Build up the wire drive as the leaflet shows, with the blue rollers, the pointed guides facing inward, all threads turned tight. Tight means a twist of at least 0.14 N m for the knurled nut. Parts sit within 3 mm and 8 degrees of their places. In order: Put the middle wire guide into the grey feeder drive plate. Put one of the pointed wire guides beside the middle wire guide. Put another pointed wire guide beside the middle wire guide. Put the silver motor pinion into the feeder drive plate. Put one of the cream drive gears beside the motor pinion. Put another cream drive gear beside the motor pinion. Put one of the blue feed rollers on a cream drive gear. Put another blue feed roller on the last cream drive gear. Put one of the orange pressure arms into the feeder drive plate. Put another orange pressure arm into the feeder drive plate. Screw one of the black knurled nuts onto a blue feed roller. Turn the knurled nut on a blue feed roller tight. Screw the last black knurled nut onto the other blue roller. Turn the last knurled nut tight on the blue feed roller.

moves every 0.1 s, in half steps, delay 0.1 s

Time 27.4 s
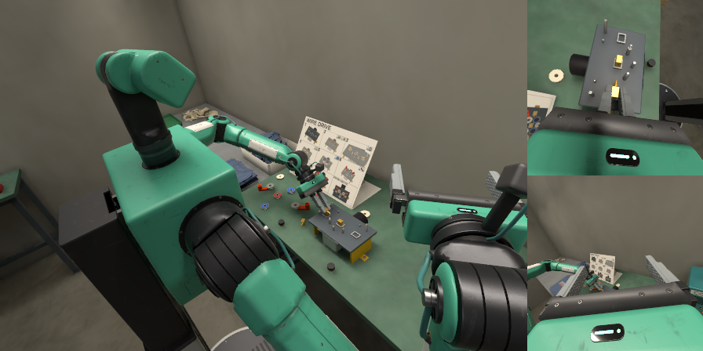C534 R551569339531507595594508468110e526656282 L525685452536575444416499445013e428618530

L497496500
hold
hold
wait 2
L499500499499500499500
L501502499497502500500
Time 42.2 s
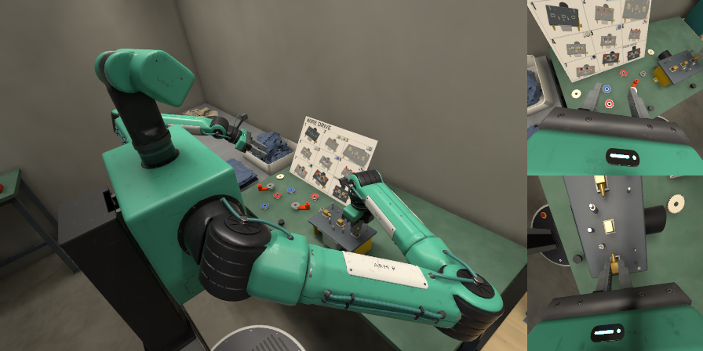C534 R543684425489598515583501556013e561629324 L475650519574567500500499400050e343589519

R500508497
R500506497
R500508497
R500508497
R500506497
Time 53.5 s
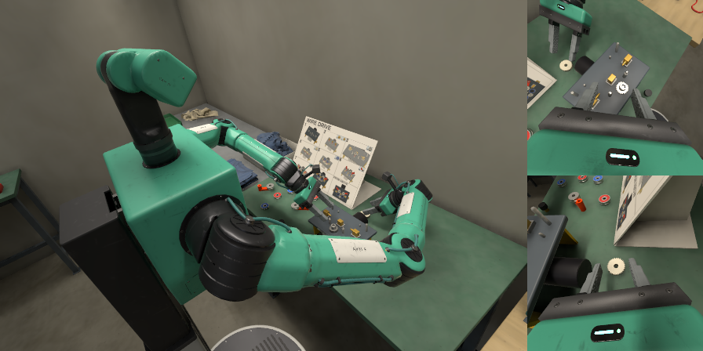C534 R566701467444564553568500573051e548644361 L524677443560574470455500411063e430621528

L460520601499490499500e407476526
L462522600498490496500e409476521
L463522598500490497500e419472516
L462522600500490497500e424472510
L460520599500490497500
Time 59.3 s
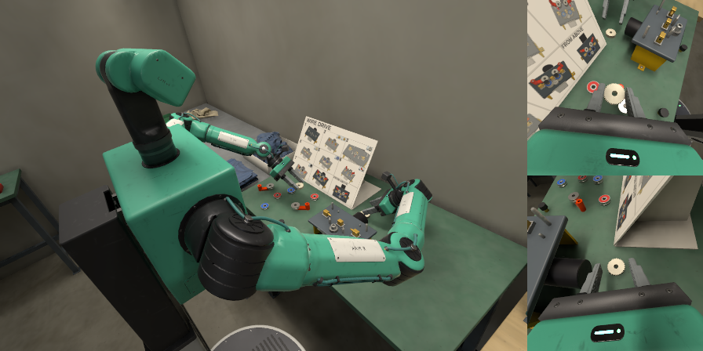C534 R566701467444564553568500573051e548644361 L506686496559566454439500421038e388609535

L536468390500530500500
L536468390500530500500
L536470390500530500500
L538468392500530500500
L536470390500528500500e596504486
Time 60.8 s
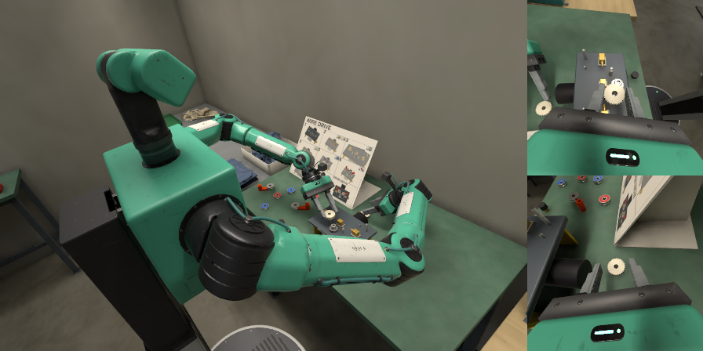C534 R566701467444564553568500573051e548644361 L526679441527566430407499464038e436616527

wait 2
L499500499
L497504497
L497508497
L499512499
L499514499
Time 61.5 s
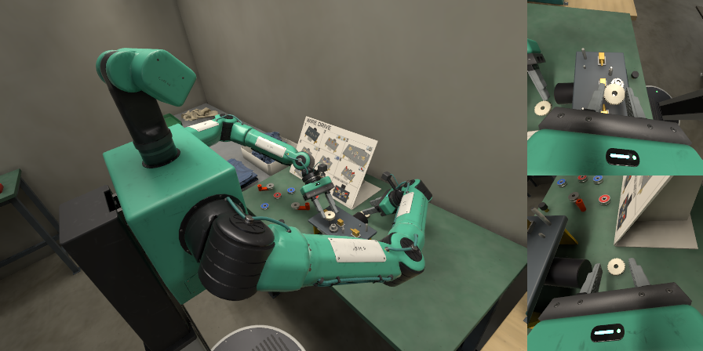C534 R566701467444564553568500573051e548644361 L526680440527566430407499464038e435617527

L499514499
L499514499
L499512499
L497506497
hold
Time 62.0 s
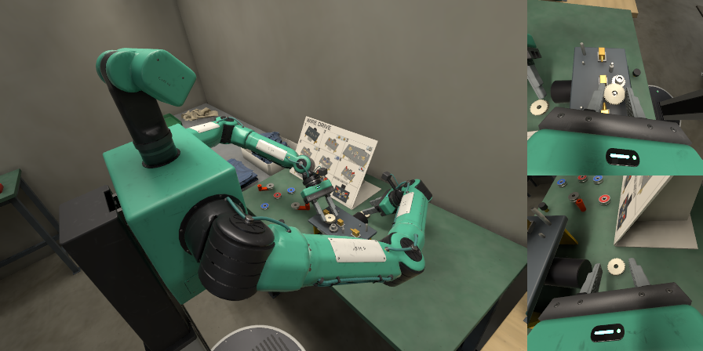C534 R566701467444564553568500573051e548644361 L526684441527566430407499464038e436619526

L499498499503500500500
hold
hold
L499506499
L499516499
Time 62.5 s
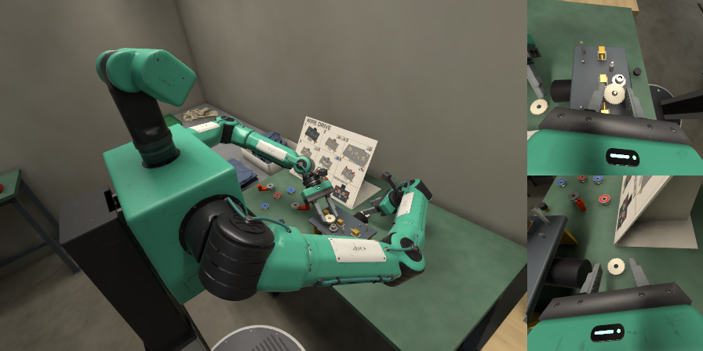C534 R566701467444564553568500573051e548644361 L526684441527567431407500464038e436619526

L499520499
L499518499
L499512499
hold
hold
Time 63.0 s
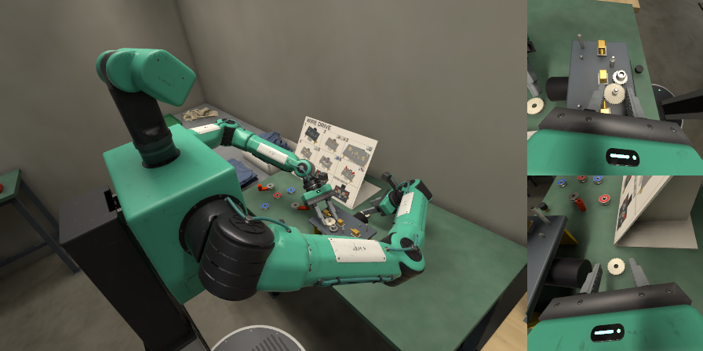C534 R566701467444564553568500573051e548644361 L526689441527566430407500464038e436622526

L499500499500500500510
L499500499500500500505
hold
L498498496
R496502499 L498490496
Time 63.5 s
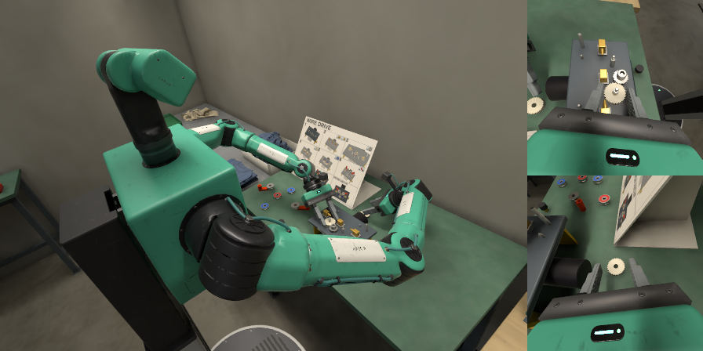C534 R566701467444564553568500573051e548644361 L526689441527566430407499464043e436622525

R490512502 L498474496
R486522506 L497454500500498500500
R484528509 L496434504
R485528508 L490428520500490500520
R490524505 L480440544500476500500
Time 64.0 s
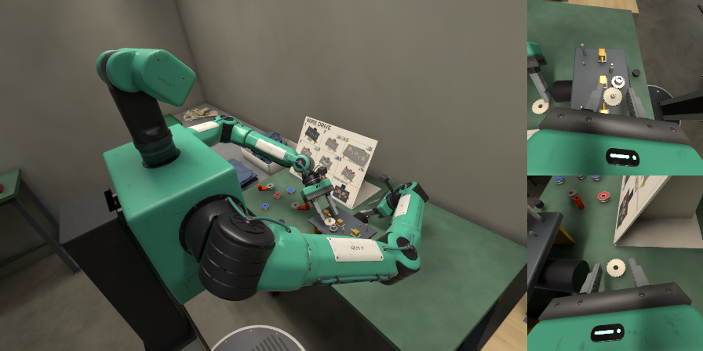C534 R564705469444564553568500573051e546645364 L526680441528566431407500463043e435617527

R494514500 L471464565500468500500e432458531
R496504499 L469492574500464500500
R498500496499500499478 L467514575500462500500
L467526573500462500500
L467530573500462500500
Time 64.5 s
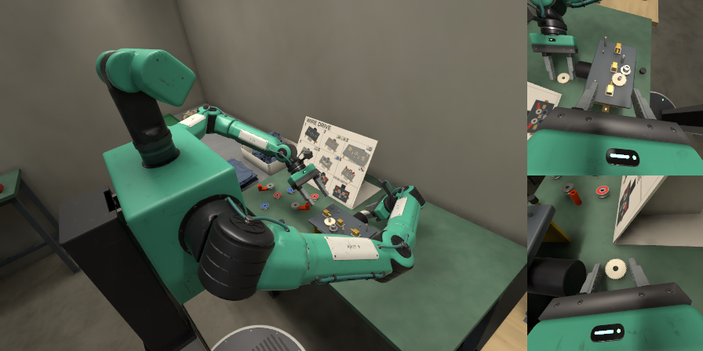C534 R563709469444564552568500573045e545646366 L519674457546567441421500439063e418607534

L467532573501464501500
L467530573501464501500
L469530574500462500500e443504500
L469532574500462500500
L467530573501462501500
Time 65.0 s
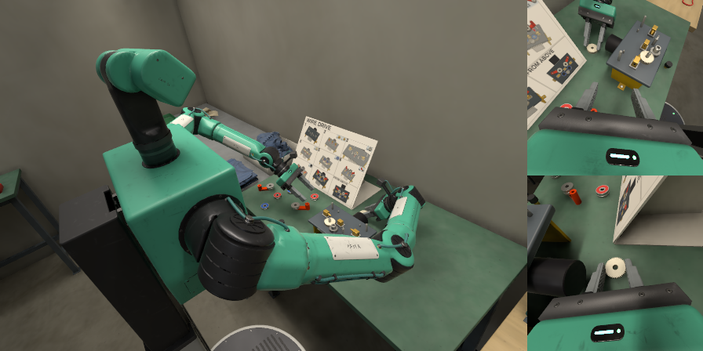C534 R563709469444564552568500573037e545646366 L511682477562567460446499416063e400607536

L469530574501462501500
L469530574500462500500
L467530575500462500500
L469530574501460501500
L469530574501460501500e460524485
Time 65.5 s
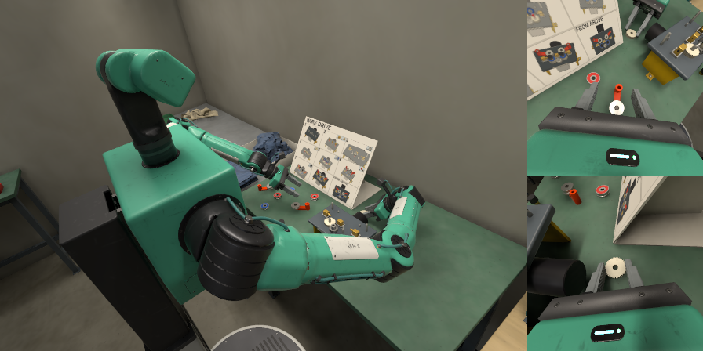C534 R563709469444564552568500573037e545646366 L504690495571567480474499403063e383614533

L469530574500462500500
L470528572501464499500
L470528570500464500500e468536479
L474524560501468501500e473536479
L481516542501476501500e482528484
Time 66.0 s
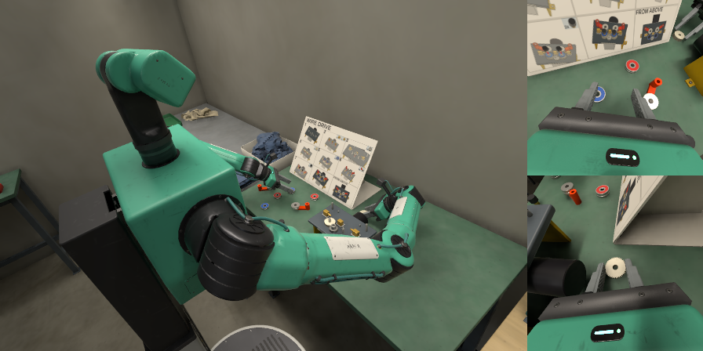C534 R563709469444564552568500573037e545646366 L495699517573568507511499401063e372621528

L490508523501486499500
L495502509
L499498499
hold
hold
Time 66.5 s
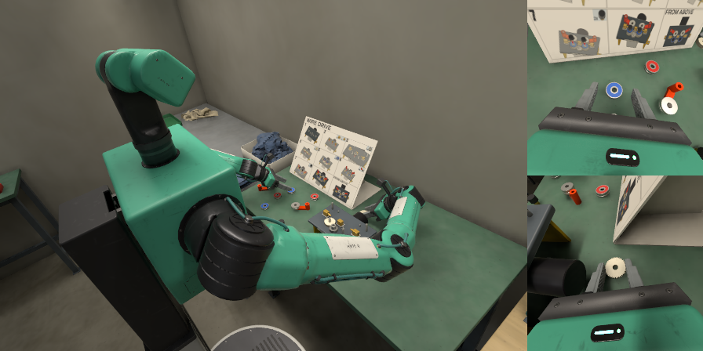C534 R563709469444564552568500573037e545646366 L492702523572568516523499403063e369624526

hold
hold
hold
L501498496
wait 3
R499482499
R499464499
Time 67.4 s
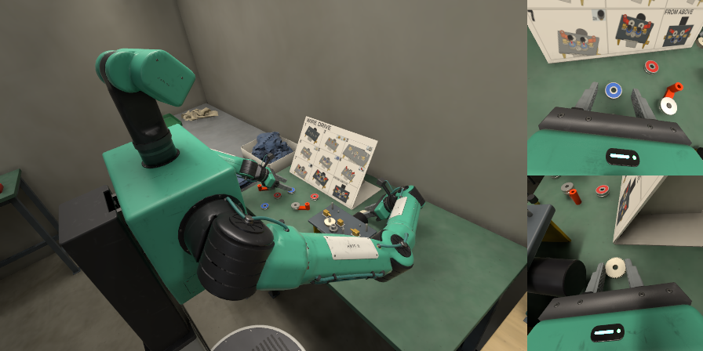C534 R563709469444564552568500573037e545646366 L493702523572568516523499403063e369624526

R498436496
R495414493
R488402484501500501500
R477404472
R462418453500500503500
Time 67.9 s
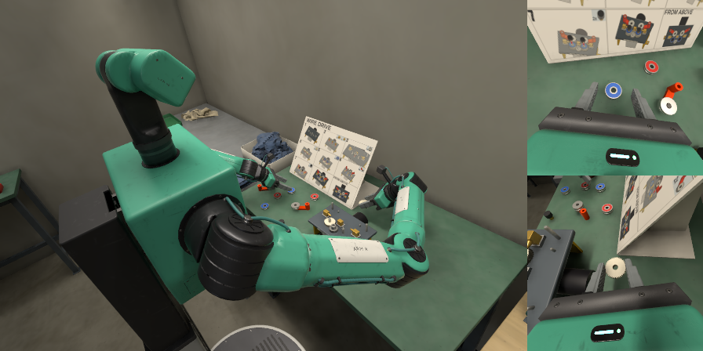C534 R562692469444565552568500573037e551643358 L493702523572568516522499403063e369624526

R450434436500502503500
R441454425
R437464420
R434472417
R434474417501500501500
